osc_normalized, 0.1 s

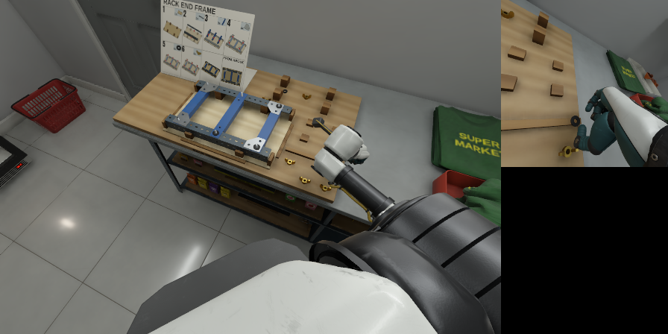R 308 -500 64, 0 0 -100, 17 -99 0, 16, tips 17 25 106, 17 69 108, 6 44 74, -10 41 66, -21 39 60. Base. Head -26 57. Camera 53 -36 709, 48 -23 -84, -44 -90 0

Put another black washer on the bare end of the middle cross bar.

[-0.002, 0.000, -0.039, 0.000, 0.000, 0.000, 0.65, 0.000, 0.000, 0.000, 0.000, 0.000, 0.000, 0.000, 0.000, 0.000, 0.000, 0.000, 0.000, 0.000, 0.000, 0.000, 0.000, 0.000, 0.000, 0.000, 0.000]
